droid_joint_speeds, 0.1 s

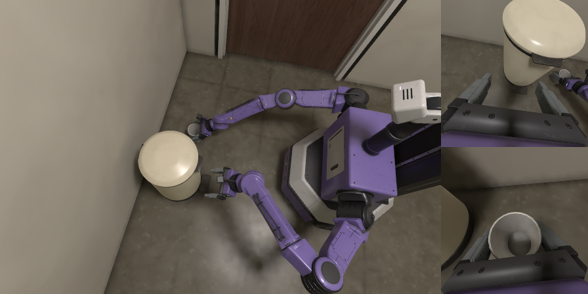R joints 77 6 62 33 66 23 40, 786 -117 70, 73 13 -67, 17 -98 -1, 88. L joints 130 53 55 114 52 65 49, 603 218 349, 70 -2 -71, -2 -100 0, 94. Torso joints 17. Camera 553 448 1311, 5 -38 -92, -98 -20 3

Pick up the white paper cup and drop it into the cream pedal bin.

[-0.02, -0.01, 0.02, -0.05, 0.07, 0.00, -0.10, 0.09, 0.00, 0.00, 0.00, 0.00, 0.00, 0.00, 0.00, 0.00, 0.000]
